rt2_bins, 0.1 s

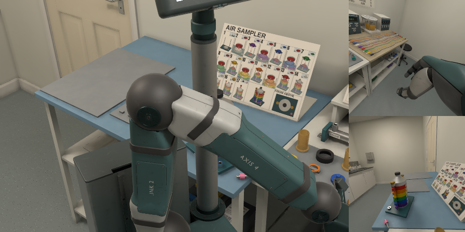R 301 368 253, -16 30 -94, 88 47 0, 22, tips 15 21 124, 16 73 126, 6 43 74. Base. Camera 713 -257 1085, -75 35 -56, 45 89 -6

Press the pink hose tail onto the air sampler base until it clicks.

0 127 128 128 128 128 128 197 128 128 128 128 128 128 128 128 128 140 128 135
